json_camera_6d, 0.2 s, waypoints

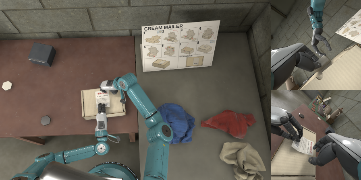R -139 9 1323, 0 32 95, -96 -27 9, 32, tips 15 23 124, 21 70 126, 4 70 125. L -175 88 1319, -9 -65 75, 5 75 66, 0, tips 16 -40 124, 21 -50 126, 4 -50 125. Base. Camera 1384, 0 -32 -95
{"right": {"position": [-0.139, 0.009, 1.323], "rotation": [-0.282, 0.909, -0.306, -0.959, -0.267, 0.093], "gripper": 0.032, "thumb": [0.015, 0.023, 0.124], "index": [0.021, 0.070, 0.126], "middle": [0.004, 0.070, 0.125]}, "left": {"position": [-0.175, 0.088, 1.319], "rotation": [0.994, -0.101, 0.034, 0.053, 0.749, 0.660], "gripper": 0.000, "thumb": [0.016, -0.040, 0.124], "index": [0.021, -0.050, 0.126], "middle": [0.004, -0.050, 0.125]}, "base": [0.000, 0.000, 0.000]}

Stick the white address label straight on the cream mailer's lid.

{"right": {"position": [-0.150, 0.013, 1.326], "rotation": [-0.282, 0.909, -0.306, -0.959, -0.267, 0.093], "gripper": 0.032, "thumb": [0.015, 0.023, 0.124], "index": [0.021, 0.070, 0.126], "middle": [0.004, 0.070, 0.125]}, "left": {"position": [-0.175, 0.088, 1.319], "rotation": [0.994, -0.100, 0.034, 0.053, 0.750, 0.659], "gripper": 0.000, "thumb": [0.017, -0.054, 0.119], "index": [0.020, -0.039, 0.121], "middle": [0.005, -0.045, 0.123]}, "base": [0.000, 0.000, 0.000]}
